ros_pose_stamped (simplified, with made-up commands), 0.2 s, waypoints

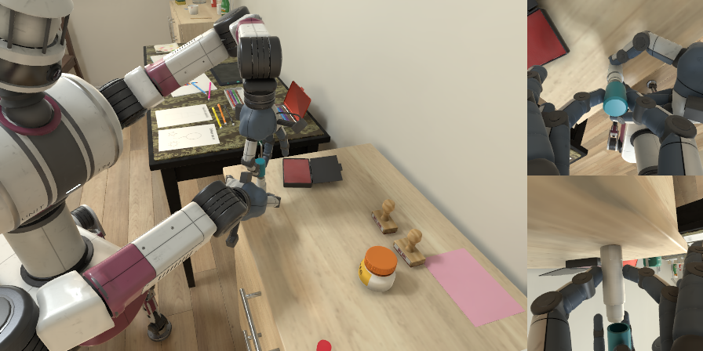R 594 229 874, -14 82 -55, -99 -17 0, 17, tips 0 -21 144, 23 84 143, 0 14 145, -23 80 145. L 594 237 954, 0 0 -100, 0 -100 0, 18, tips 0 19 144, 23 -78 145, 0 -16 146, -23 -78 145. Camera 896 -297 1391, -38 70 -61, 88 48 0
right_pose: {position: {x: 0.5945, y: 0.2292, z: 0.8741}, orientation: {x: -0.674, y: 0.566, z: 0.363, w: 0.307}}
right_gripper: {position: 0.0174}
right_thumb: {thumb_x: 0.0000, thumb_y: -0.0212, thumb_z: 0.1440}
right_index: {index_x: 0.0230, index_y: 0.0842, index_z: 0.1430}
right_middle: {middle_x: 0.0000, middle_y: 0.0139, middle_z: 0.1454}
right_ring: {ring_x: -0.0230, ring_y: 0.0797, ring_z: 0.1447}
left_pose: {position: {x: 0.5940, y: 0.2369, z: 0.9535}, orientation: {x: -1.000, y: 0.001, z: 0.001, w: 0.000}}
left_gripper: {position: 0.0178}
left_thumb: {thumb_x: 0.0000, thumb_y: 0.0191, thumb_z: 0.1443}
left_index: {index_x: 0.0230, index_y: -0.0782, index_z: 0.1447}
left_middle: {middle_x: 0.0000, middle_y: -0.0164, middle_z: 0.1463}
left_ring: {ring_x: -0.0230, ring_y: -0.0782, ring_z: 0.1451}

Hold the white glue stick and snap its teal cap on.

right_pose: {position: {x: 0.5943, y: 0.2292, z: 0.8744}, orientation: {x: -0.674, y: 0.566, z: 0.363, w: 0.307}}
right_gripper: {position: 0.0029}
right_thumb: {thumb_x: 0.0000, thumb_y: 0.0010, thumb_z: 0.1340}
right_index: {index_x: 0.0230, index_y: 0.0886, index_z: 0.1404}
right_middle: {middle_x: 0.0000, middle_y: -0.0198, middle_z: 0.1258}
right_ring: {ring_x: -0.0230, ring_y: 0.0793, ring_z: 0.1449}
left_pose: {position: {x: 0.5968, y: 0.2372, z: 0.9505}, orientation: {x: -1.000, y: 0.001, z: 0.001, w: 0.000}}
left_gripper: {position: 0.0028}
left_thumb: {thumb_x: 0.0000, thumb_y: -0.0021, thumb_z: 0.1350}
left_index: {index_x: 0.0230, index_y: -0.0778, index_z: 0.1448}
left_middle: {middle_x: 0.0000, middle_y: 0.0171, middle_z: 0.1283}
left_ring: {ring_x: -0.0230, ring_y: -0.0784, ring_z: 0.1450}
